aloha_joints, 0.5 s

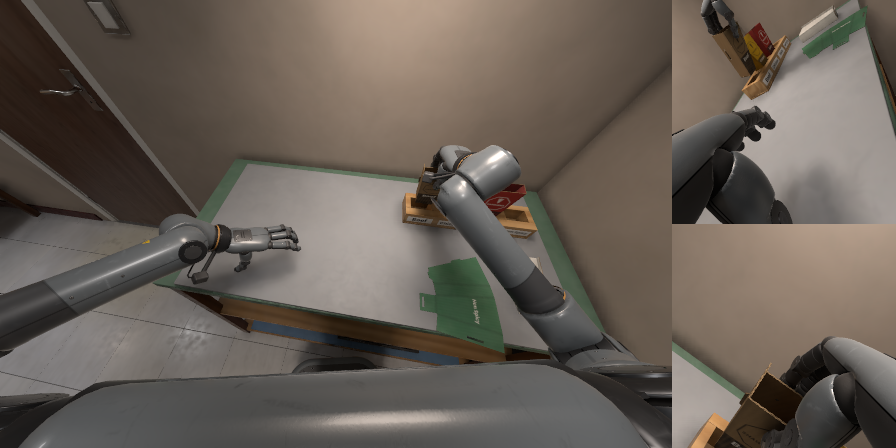R joints 6 43 -13 128 7 -76 47, 567 -293 220, 30 -7 -95, 93 -20 30, 30, tips 16 21 124, 25 67 124, 6 68 125, -14 68 121. L joints 7 78 -35 132 85 -37 -32, 418 168 75, 6 -14 -99, -33 93 -15, 96, tips 16 37 107, 32 -130 106, 6 -131 108, -21 -131 104. Torso joints 666. Base. Camera 124 -3 631, 59 -2 -81, -4 -100 0
[0.129, 1.356, -0.604, 2.298, 1.481, -0.638, -0.563, 1.00, 0.016, 0.037, 0.107, 0.032, -0.130, 0.106, 0.006, -0.131, 0.108, -0.021, -0.131, 0.104, 0.106, 0.742, -0.231, 2.235, 0.128, -1.333, 0.813, 0.31, 0.016, 0.021, 0.124, 0.025, 0.067, 0.124, 0.006, 0.068, 0.125, -0.014, 0.068, 0.121, 0.666, 0.000, 0.000, 0.000]

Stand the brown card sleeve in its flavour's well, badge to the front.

[0.129, 1.356, -0.603, 2.297, 1.485, -0.639, -0.564, 1.00, 0.016, 0.038, 0.106, 0.031, -0.130, 0.107, 0.006, -0.131, 0.108, -0.021, -0.131, 0.104, 0.023, 0.722, -0.269, 2.230, 0.015, -1.226, 0.834, 0.16, 0.016, 0.031, 0.122, 0.025, 0.062, 0.123, 0.006, 0.066, 0.124, -0.014, 0.066, 0.121, 0.666, 0.000, 0.000, 0.000]
